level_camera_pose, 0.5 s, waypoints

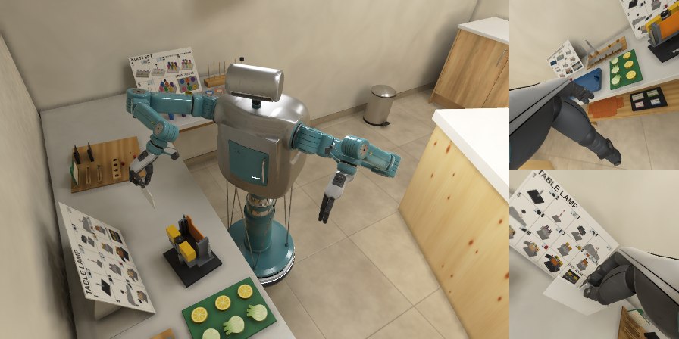R -392 861 895, -7 100 -4, -86 -8 -51, 0, tips 15 39 124, 24 52 126, 6 55 125. L 273 827 761, 0 100 0, 50 0 87, 96, tips 15 12 123, 21 -106 124, 4 -106 125. Base. Camera 1129, 2 66 75, 100 -3 0
R402715474493600496414492449000t500500500i500500500m500500500 L568707440500600500550500587096t500500500i500500500m500500500 B500500500

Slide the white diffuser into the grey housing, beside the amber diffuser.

R440705445494600495419492442000t503516494i498492497m500494497
